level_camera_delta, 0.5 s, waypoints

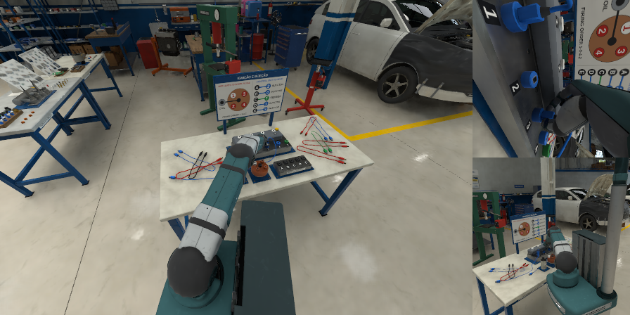R 206 733 872, 62 73 29, -33 -9 94, 6, tips 12 34 123, 17 64 126, 6 45 63. Base. Head -85 45. Camera 1628, 0 71 71, 100 0 0

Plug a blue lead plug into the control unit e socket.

R493480497500499500506t502494501i497501499m500499506 B500500500 E499500
